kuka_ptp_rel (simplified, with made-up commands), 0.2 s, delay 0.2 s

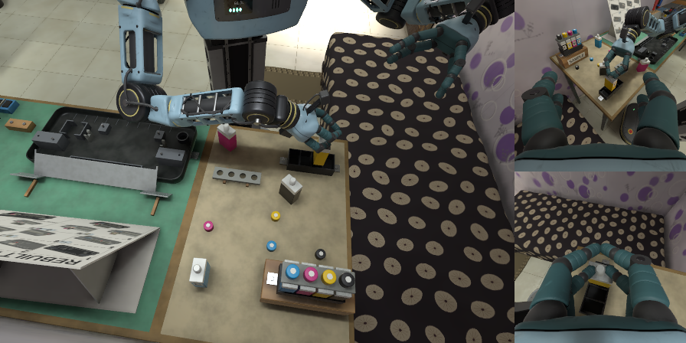R joints 38 21 -51 108 65 -60 67, 436 106 147, 13 81 -57, 99 -15 0, 0, tips 19 -6 131, 19 7 131, -19 14 131, -19 -14 131. L joints -2 53 29 115 -64 86 -138, 421 280 290, 32 -85 -41, -94 -35 1, 112, tips 19 66 131, 19 -66 131, -19 -66 131, -19 66 131. Torso joints 708. Base. Camera 785 -204 679, -48 17 -86, 29 96 3

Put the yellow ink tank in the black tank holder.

; hold
